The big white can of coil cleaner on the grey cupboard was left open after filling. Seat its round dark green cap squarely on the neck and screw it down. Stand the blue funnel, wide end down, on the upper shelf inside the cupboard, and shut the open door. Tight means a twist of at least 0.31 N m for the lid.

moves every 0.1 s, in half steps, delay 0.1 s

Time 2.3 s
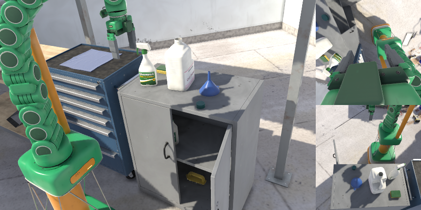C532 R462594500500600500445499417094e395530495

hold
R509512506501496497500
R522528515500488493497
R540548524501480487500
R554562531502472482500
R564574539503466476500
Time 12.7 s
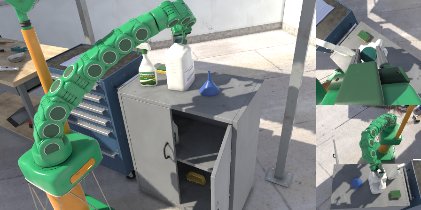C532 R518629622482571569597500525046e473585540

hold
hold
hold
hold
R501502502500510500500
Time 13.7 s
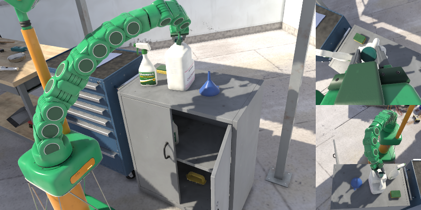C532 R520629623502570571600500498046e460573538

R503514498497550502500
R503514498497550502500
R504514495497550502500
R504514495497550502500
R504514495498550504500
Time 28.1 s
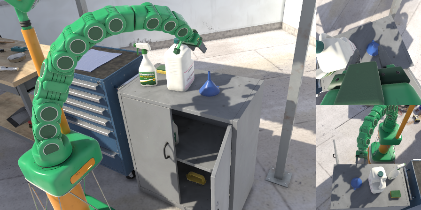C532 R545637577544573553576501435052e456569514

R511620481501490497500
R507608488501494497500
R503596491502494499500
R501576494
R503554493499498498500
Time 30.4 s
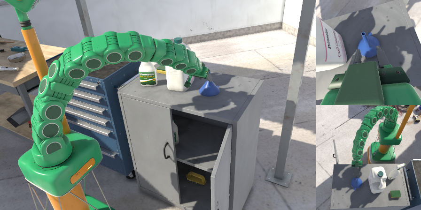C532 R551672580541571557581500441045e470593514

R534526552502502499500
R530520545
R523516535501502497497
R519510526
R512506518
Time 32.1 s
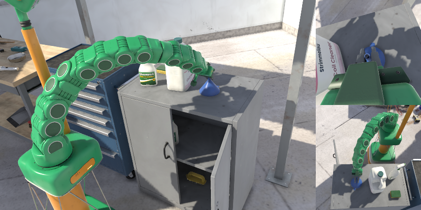C532 R559675591543570557580500440019e474598526

R469444446499504503500
R457464420498506501500
R448480403497506502500
R441496393496508505500e456462404
R440498391496508505500
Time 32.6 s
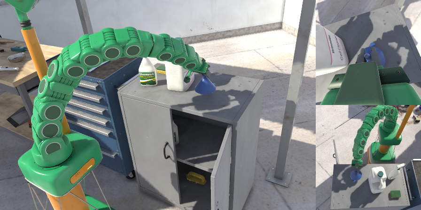C532 R548665572545572554577500436019e463584505

R443498392498508504500
R443498392496508505500
R440504391496508505500
R443504392495508503500
R445524395496508505500
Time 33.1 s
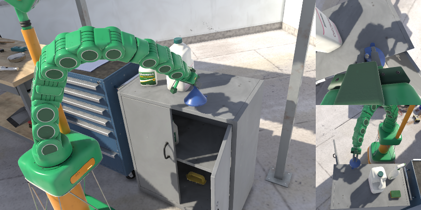C532 R532665543547573548572500430019e449577482

R450546402498508504500
R462572420498506504500
R475598440
R487614463497502502500
R498616482
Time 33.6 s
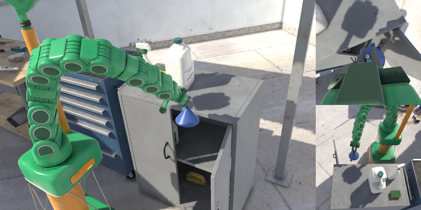C532 R522683522548575545568500427019e448589465

R503622493
R504622495
R504620495
R507620496500502500500
R507620496
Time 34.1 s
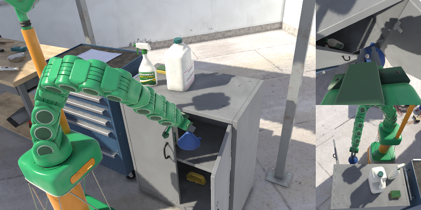C532 R523715520548576544568500426019e460616459

R502618496
R503592498
R503564498
R503552498
R503552498
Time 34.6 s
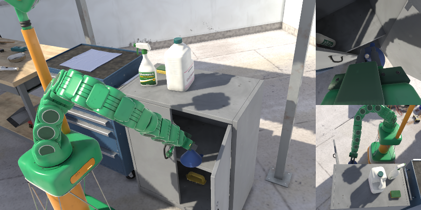C532 R524740519548575544567500426019e463638458

R503548498
R503536501
R502526503
R504522502
R504524502e518512512
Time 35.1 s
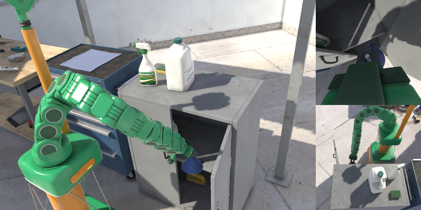C532 R525751519548576544567500426019e463647460

R504526502e520512513
R504526502502500499500e522512515
R504526502e522512515
R505522504e520512516
R508524504e522514519
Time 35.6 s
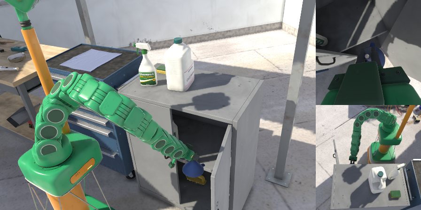C532 R526758520549575545567500426019e469650464

R515542516503500498500e536526541
R526558533504500495500e549542564
R528550539503500493500e544540567
R524532537504500495500e530532552
R517516525504500495500e515520533
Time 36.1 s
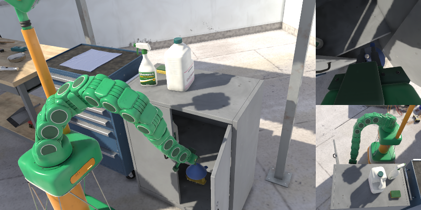C532 R531769527551573547568500426019e480658478

R510508515
hold
hold
hold
R500500500
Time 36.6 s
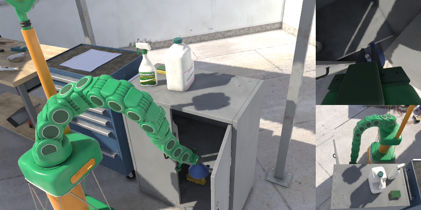C532 R533771530552571548568500426019e481660480

hold
hold
R500500500
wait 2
R511502517
R524504537
R538506554
R547504567
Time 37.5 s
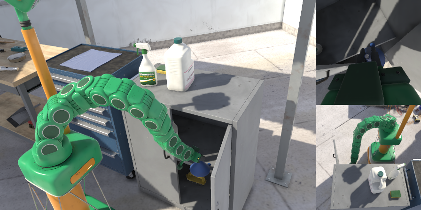C532 R538772537551571548568500427019e485660490

R554506579
R559506586
R561506589
R557510587
R550516572
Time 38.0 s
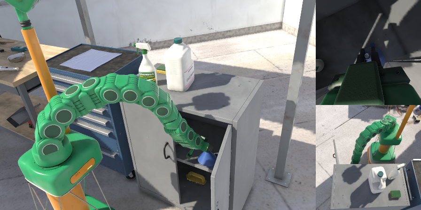C532 R553775560551571548568500427019e492665518

R535526553502502499500
R521530529
R509526513
R502516503
hold
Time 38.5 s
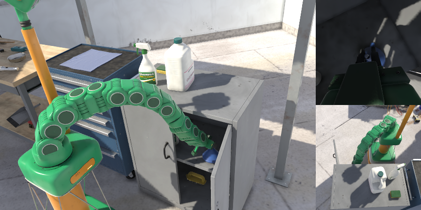C532 R558782568552571548567500426019e493674526

hold
hold
R501502497
R499508498
R500510500
R500510500
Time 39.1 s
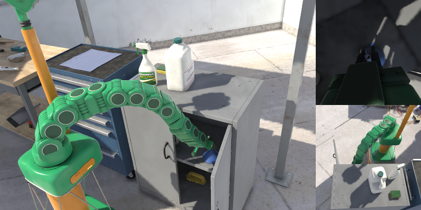C532 R558783568552571548567500426019e493675526

R500500500
hold
hold
hold
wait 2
R500500500500500500531
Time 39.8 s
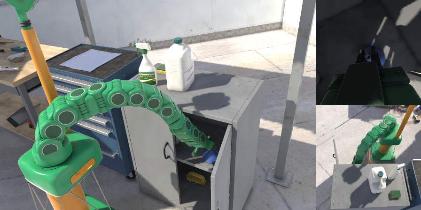C532 R558783568552571548567500426019e493675526

hold
hold
hold
R499498498
R485492484
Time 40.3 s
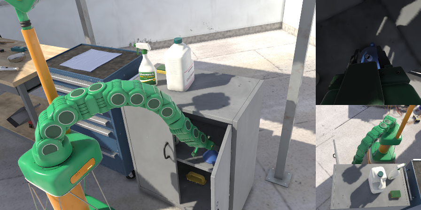C532 R558783567552571548567500426050e493675526

R467484469
R446476451
R431468435
R423460431
R423460431
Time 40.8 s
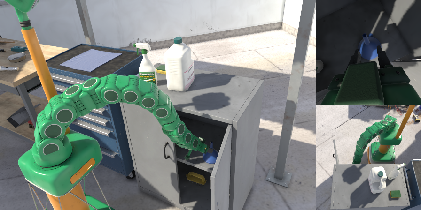C532 R544776553553571547567500426050e488664510

R428458437e460458392
R437460444e458468396
R462472468
R485490488
R494498499
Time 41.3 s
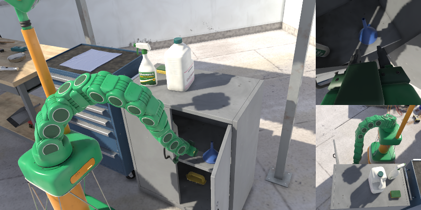C532 R531768542553570548567500426050e480657490

hold
R497498499500500500496
R491484489498498504500
R482466476494496506489
R476446460491494511500
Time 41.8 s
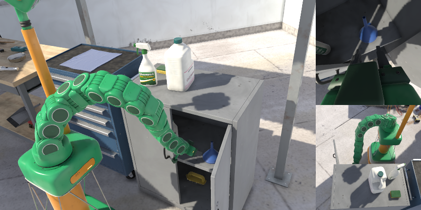C532 R529765540550573547568500427038e479653486

R471432449487494513493
R470420436487494513500
R468414430487492516493
R477412424485492517500e443428418
R487414422487492516495e444436426
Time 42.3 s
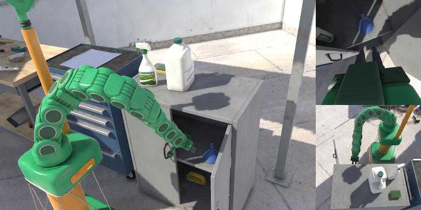C532 R522744522538584540572500431024e470631468

R493414421488492515500e458430444
R499412419488494515496e472424461
R508410414488494515500e475426469
R509410412488494515495e482426476
R509410415488494515500e483430482
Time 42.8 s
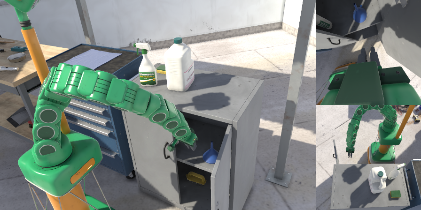C532 R522720500524591533576503435010e461612456

R509412412487494513500
R508414414487494513500
R513412410488494515490
R523416408487494516500e520446513
R536424409485494514500e548446529
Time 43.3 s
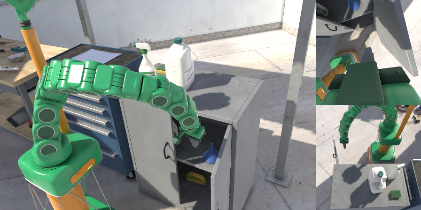C532 R525697476511597524579506439000e459597454

R550444426487494513500e563470538
R555468445489494512500
R555480456489496509500
R555486459491496508500
R556492465493496507500e567530525
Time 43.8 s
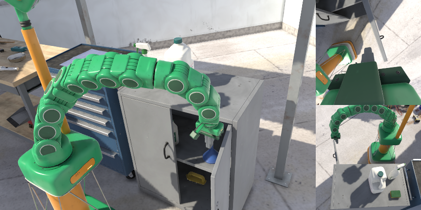C532 R539688461500599515581509442000e476597464

R556500473492496506500e568532515
R556506473492496506500e566542509
R555506474494498506500e562550503
R549524477494498506500e556558494
R543542481494498506500e549566491
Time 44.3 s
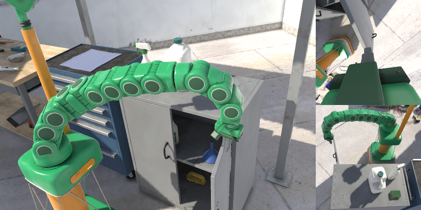C532 R553690454493599509582511444000e493609466

R540544481495498503500e544572487
R527560487497498502500e530564487
R511578495
R498578501
R494560499
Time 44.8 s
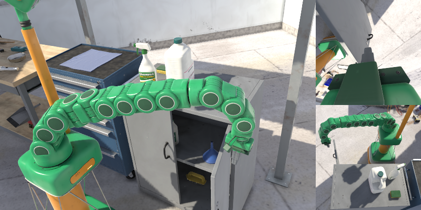C532 R558707452490599506583512445000e501624464

R497536499
R498514501
hold
hold
R497500499
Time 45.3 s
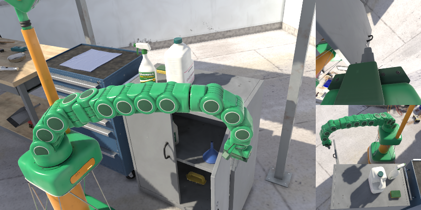C532 R558712452491599506583511445000e501626463

R484500505
R469498511
R464496514
R461498516501500502500
R461498514503498501500
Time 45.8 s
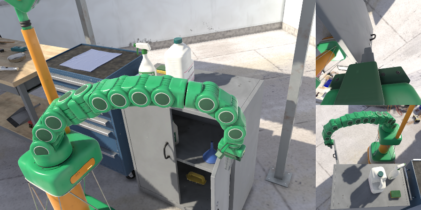C532 R551712455491599506583511445000e496617464

R456500513507498503500
R449496517507500503500
R439498524508500502500
R425500535512500504500
R421500540514500503500
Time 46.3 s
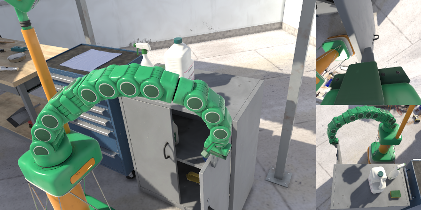C532 R535712460489599513583516447000e486607462

R420500553513500501500
R421498559514500500500
R426498566516500499500
R432496571515502497500
R437496580514502496500
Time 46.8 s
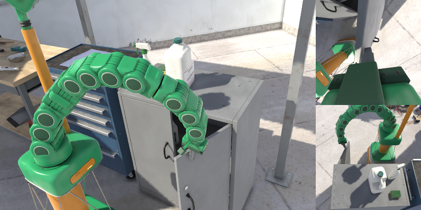C532 R515712477491596526583521448000e473598461

R442498583514500496500
R450496588513500494500
R458498592513502491500
R462498599512502490500
R472496600509502489500
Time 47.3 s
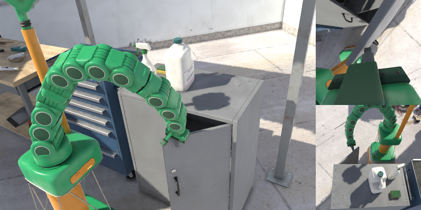C532 R502711501499593536584521450000e463594467

R480500604508504487500
R490498605508504487500
R495498609507502486500
R507496605505504482500
R513498597503504483500
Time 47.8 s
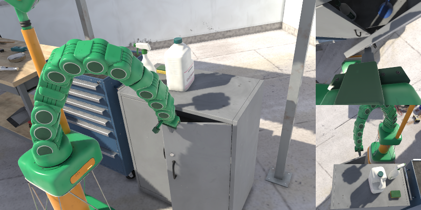C532 R499711529512590541584513448000e459594481

R516498586501504487500
R517498570500504488500
R517498558501502490500
R518500546502502492500
R514500536500502493500
